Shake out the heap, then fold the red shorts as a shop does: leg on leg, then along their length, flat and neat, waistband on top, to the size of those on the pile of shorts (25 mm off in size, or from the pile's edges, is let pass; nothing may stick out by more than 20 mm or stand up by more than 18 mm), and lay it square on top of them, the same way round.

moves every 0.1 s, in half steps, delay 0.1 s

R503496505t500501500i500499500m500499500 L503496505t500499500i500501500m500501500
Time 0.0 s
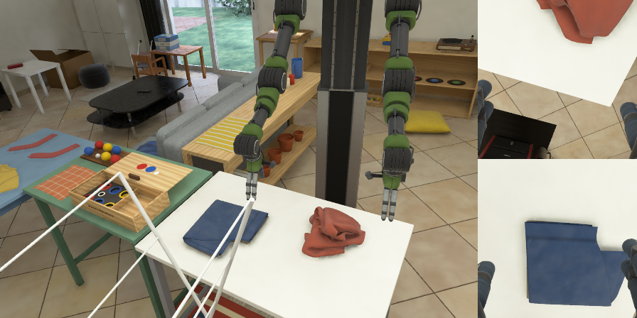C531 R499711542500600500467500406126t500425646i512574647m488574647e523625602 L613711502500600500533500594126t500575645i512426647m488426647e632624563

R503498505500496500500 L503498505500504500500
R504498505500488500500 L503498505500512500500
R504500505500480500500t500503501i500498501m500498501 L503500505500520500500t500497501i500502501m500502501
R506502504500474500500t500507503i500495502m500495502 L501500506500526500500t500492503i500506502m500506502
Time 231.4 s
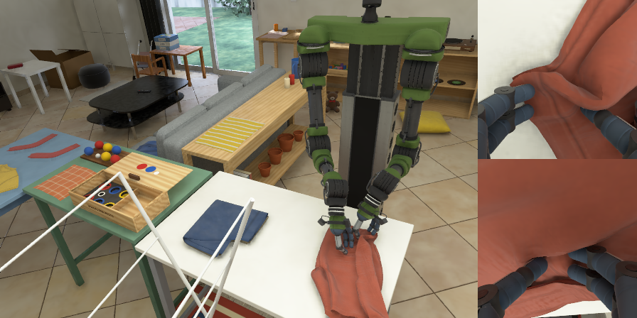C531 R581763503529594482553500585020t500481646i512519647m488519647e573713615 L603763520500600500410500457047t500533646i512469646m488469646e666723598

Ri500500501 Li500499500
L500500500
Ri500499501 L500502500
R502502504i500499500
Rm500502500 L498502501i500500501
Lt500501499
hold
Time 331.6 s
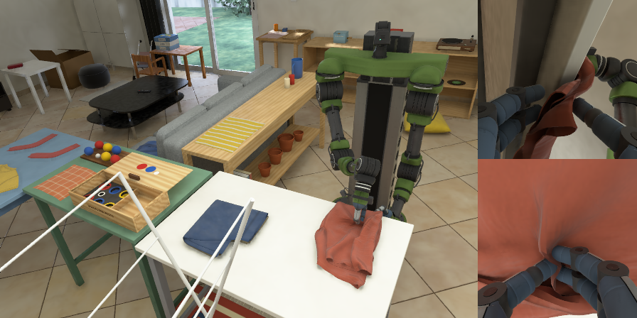C531 R601760537500600501551500586000t500492643i512503646m488504646e605743629 L626777559436441451547419536028t500523646i512478647m488478647e694773638

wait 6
L499498503
hold
hold
R497498499
R495498498
R494498496
R491498495
R490498493497500499500
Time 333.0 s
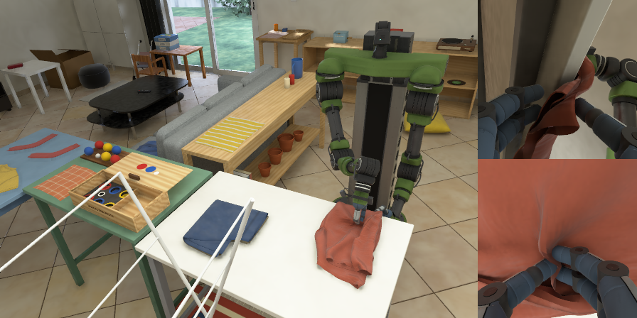C531 R600760537500600501551499586000t500492643i512503646m488504646e605742629 L626777560436441451547419536028t500523646i512478647m488478647e694773638

R489498492
R489500492
R489500492
R490500493
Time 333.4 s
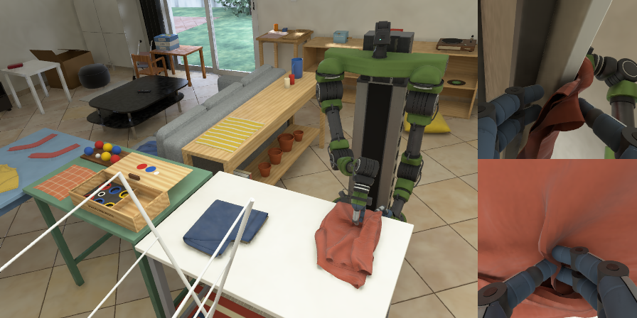C531 R599760535500600500550500586000t500492643i512503646m488504646e605742628 L626777560436441451547419536028t500523646i512478647m488478647e694773638

R491498495
hold
hold
hold
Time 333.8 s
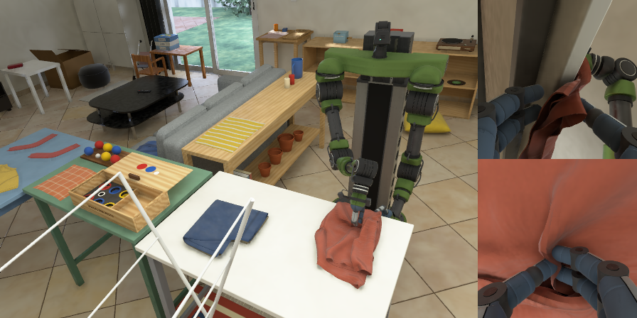C531 R598760534500600500551500586000t500492643i512503646m488504646e604741628 L626777560436441451547419536028t500523646i512478647m488478647e694773638

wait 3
Lt500497500i500503500m500503500
L502496504499500498500t500495500i500505500m500506500
Lt500495500i500505500
L502494504t500495500i500505500m500506500
Lt500495500i500505500m500506500
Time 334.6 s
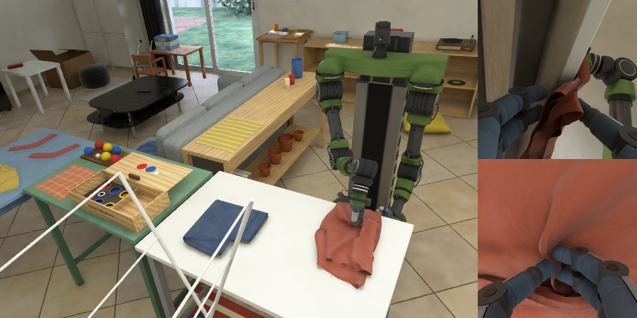C531 R598760534500600500551500586000t500492643i512503646m488504646e604741628 L626777560436441451546419536019t500519646i512482647m488483647e694773638

Lt500495500i500505500m500506500
L502496504t500494500i500505500m500506500
Lt500494500i500505500m500506500
Lt500494500i500505500m500507500
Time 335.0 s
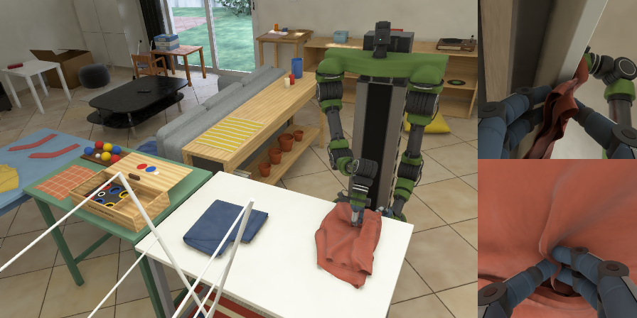C531 R598760534500600500551500586000t500492643i512503646m488504646e604741628 L626776560436441451546419536009t500514646i512487647m488489647e694773639

Lt500493499i500506500m500507499
Lt500492499i500501500m500508499
L498496501t500492497i500506498m500507497
Lt500490496i500508497m500509496
hold
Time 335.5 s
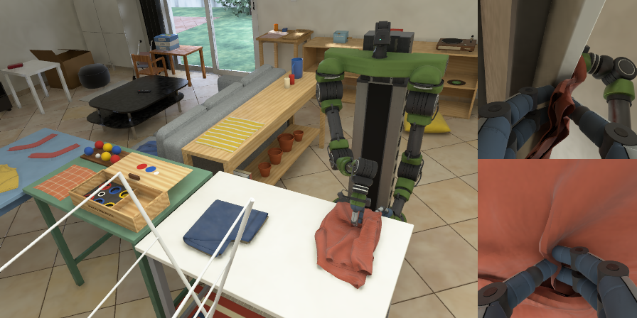C531 R598760534500600500551500586000t500492643i512503646m488504646e604741628 L627776560436442451546419536002t500511647i512489648m488493648e695773639

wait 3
L499496503498500501500
L500498504
L501498506
hold
L501500506
hold
hold
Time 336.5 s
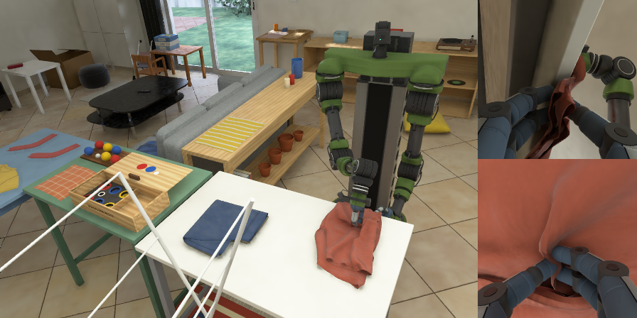C531 R598760534500600500551500586000t500492643i512503646m488504646e604741628 L627776560436441451546419536002t500511647i512489648m488493648e695773639

hold
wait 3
L502496504503500496500
L503494505506500493500
L504492509508500489500
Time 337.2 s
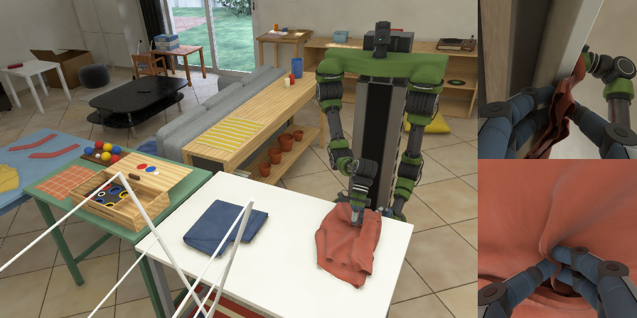C531 R598760534500600500551500586000t500492643i512503646m488504646e604741628 L627776561435443450545418535002t500511647i512490648m488493648e695773640

L505490511511502486500
L507492510511502486500t500490496
L507494510511502486500t500489495i500507497m500509496
Lt500488495i500508497m500510496
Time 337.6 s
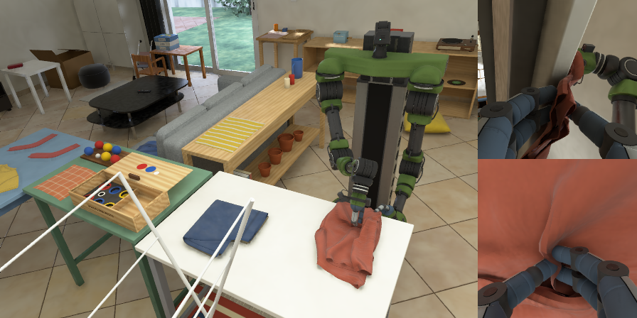C531 R598760534500600500551500586000t500492643i512503646m488504646e604741628 L628775562431450448540413530001t500510647i512491647m488493648e700773647

Lm500511496
Lt500487494i500509496m500511495
Lt500486494i500510496m500512495
Lt500485493m500513495
Li500511495m500513494
Lt500484492m500514494
Lt500483492i500512495
Lt500482491m500515493
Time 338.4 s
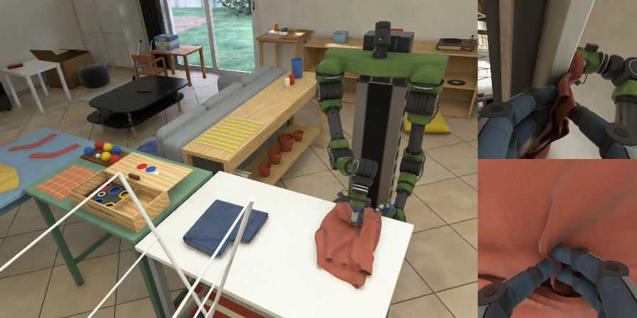C531 R598760534500600500551500586000t500492643i512503646m488504646e604741628 L628775562430453447538412528000t500510646i512492647m488494648e701772649

Lt500481491i500513494
Rt500525485i500479488m500478488 Lt500481490i500514494m500516492
Rt500516491i500488493m500487493 Lt500480490m500517492
Rt500499499i500506499m500505499 Lt500479489i500515493
Rt500486502i500518501m500518501 Lt500478489m500518492
Rt500483503i500519501m500520501 Lt500478488i500516492m500518491
Rt500485502i500515501 Lt500477488m500519491
Rt500494501i500507500m500507500 Lt500476487i500517492m500520490
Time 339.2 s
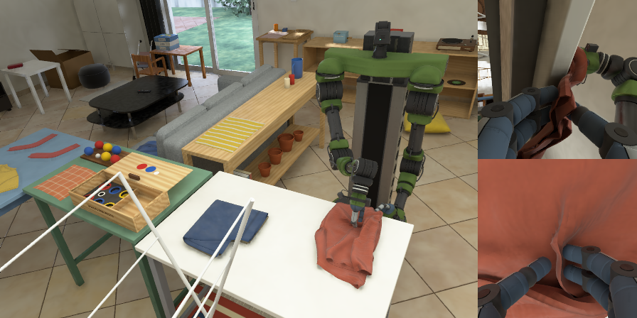C531 R598760534500600500551500586024t500479645i512520647m488520647e604741628 L628775562429453447538412528000t500510646i512493647m488494648e701772649

Rt500499500i500502500m500502500
Lt500475486i500518491m500521489
Ri500499500 Lt500474485i500519491
Rm500499500 Li500519490m500522488
Lt500473484i500520490
Lm500523488
Lt500472483i500521489
Lt500471482m500524487
Li500522488
Lt500470481i500523488m500525486
Lm500526486
Lt500469480i500524487
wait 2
R499494503 L499496503503500496500
R499490503 L500492504506500493500
R497484504 L501488506508500489500
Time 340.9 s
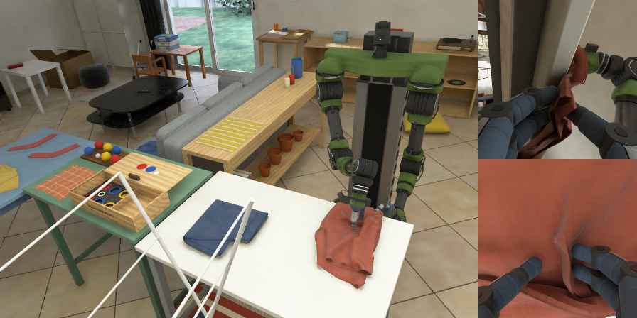C531 R598760534500600500551500586030t500476646i512523647m488523647e604741628 L628775562429454447537411528000t500509646i512493647m488494647e701772650

R495478504 L502484508511500486500
R494478505 L504482509514500482500
R493478508 L504480509517500479500
R492484511 L504478509518500476500
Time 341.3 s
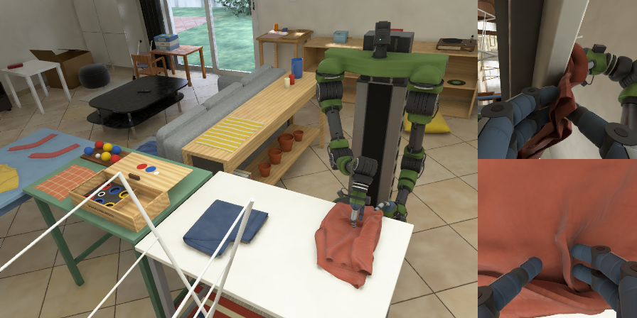C531 R597757534500600500550500586030t500476646i512523647m488523647e604740627 L628773563426462444530407522000t500509646i512493647m488494647e705771657

R490488511499500498500 L503476507519500474500
R488492512498500496500 L501474506520500473500
R485492516497500495500 L500474504522500472500
R484494518497500495500 L500474504521500470500
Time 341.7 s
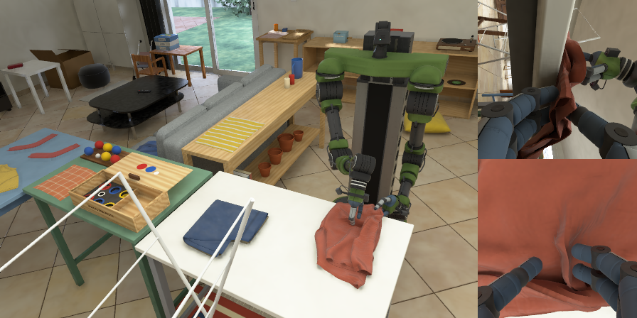C531 R596756536501600499551500586030t500476646i512523647m488523647e602741628 L629770564422479442517402512000t500509646i512493647m488494647e709768666

R482494522497500495500 L502472504523500469500
R481494525497500495500 L501472502523498469500
R479496525496500495500 L499474503523498469500
R478496528496500495500 L498474501522498472500m500526485
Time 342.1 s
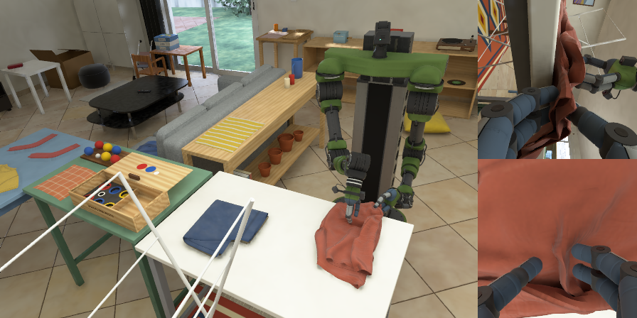C531 R594755538504600498551500586030t500476646i512523647m488523647e601743629 L628767564420497440502400502000t500508646i512493647m488494647e711766671

R478498528 L498476501522498472500
R476496529497500495500 L500476500520498473500
R476498529 L500478500519498474500t500470481
R478498528498500496500 L498478501518500476500
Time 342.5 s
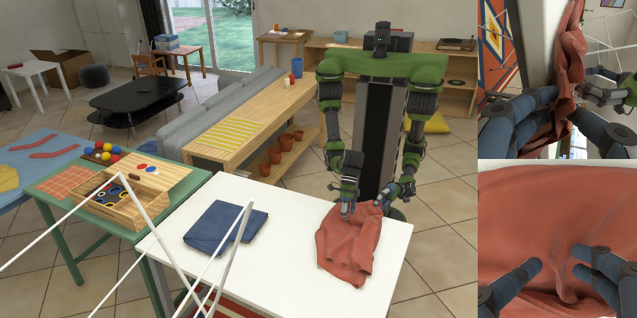C531 R590755543506600496551500586030t500476646i512523647m488523647e598747633 L628764564422519441485402489000t500508645i512493647m488494647e713763676

R480498527498500496500 L497480499517498479500
R481500525498500496500 L499482498516498482500
R483498521 L499486498512498483500
R488498517 L500488500
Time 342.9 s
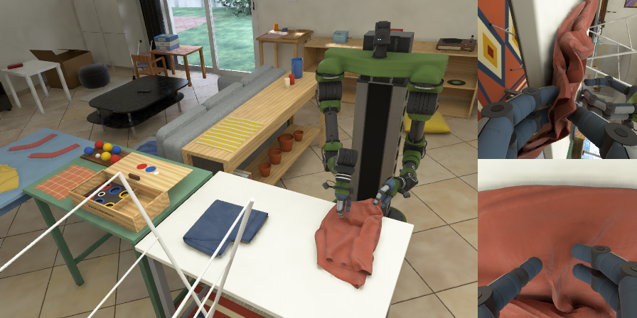C531 R587755547508600495551500586030t500476646i512523647m488523647e596749635 L628761563425533443474406480000t500508645i512493647m488494647e713763676

R493498512499500498500
L500496500
L500498500502500499500
hold
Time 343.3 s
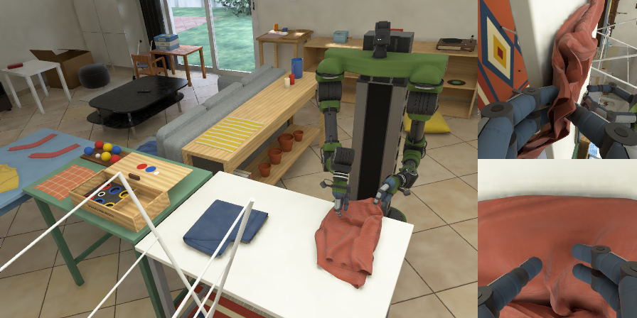C531 R585755548509599495550500586030t500476646i512523647m488523647e596749636 L628761563426537443471407478000t500508645i512493647m488494647e713764675

hold
hold
hold
R500494515495500504500t500499500i500502500m500502500
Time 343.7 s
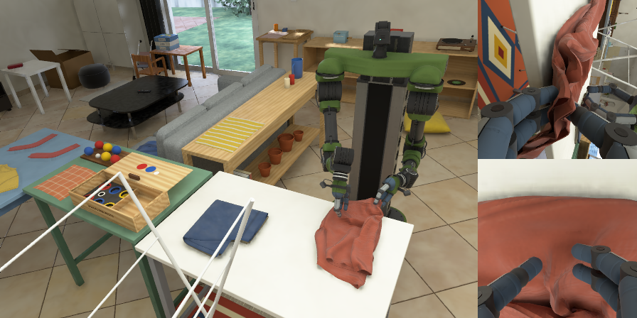C531 R585755548509599495551500586030t500476646i512523647m488523647e596750636 L628761563426537443471407477000t500508645i512493647m488494647e713764675

R503492530493500510500t500490500i500510500m500510500
R504488547489500514500t500489500i500511500m500511500
R505486557488502517500
R504484566485502520500
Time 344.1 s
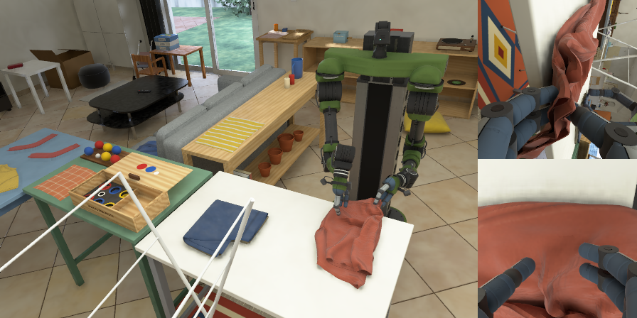C531 R586754552504599491550506586047t500467646i512531647m488531647e597752639 L628761563426537443471407477000t500508645i512493647m488494647e713764675

R507484572483502521500
R511488575482502524500
R516490576481502525500
R520496577476500524500
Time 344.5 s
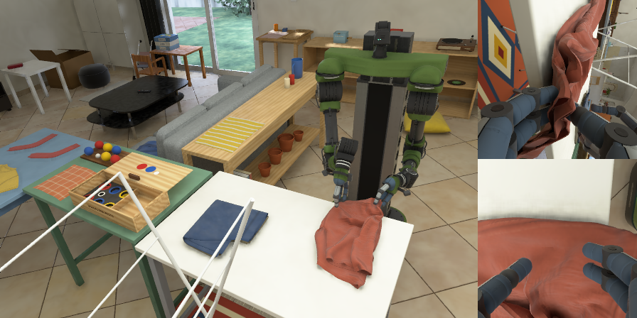C531 R587751564491598481550521584052t500465646i512534647m488534647e601761651 L628761563426537443471407477000t500508645i512493647m488494647e713764675

R525498577471498522500
R525502577467498520500
R527504578467496520500
R529508577465496519500
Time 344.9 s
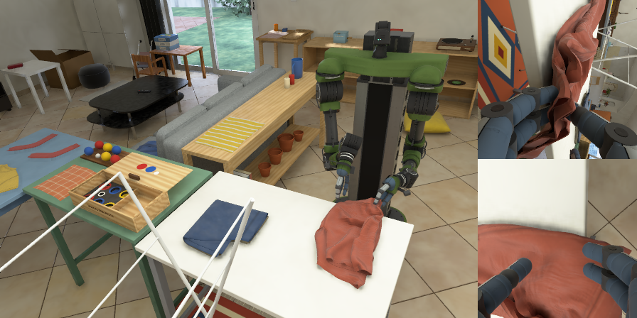C531 R590751574482593467546538580052t500465646i512534647m488534647e604767664 L628761563426537443471407477000t500508645i512493647m488494647e713764675

R530510574463496520500
R531512572463496520500
R530512568463496520500
R528514560463496520500
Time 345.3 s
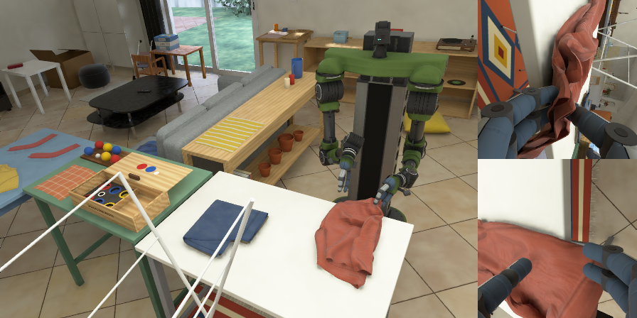C531 R595753584473582450540557572052t500465646i512534647m488534647e604772686 L628761563426537443471407477000t500508645i512493647m488494647e713764675

R526516552462496522500
R525520544462498522500
R526524536463498520500
R528532531465498519500
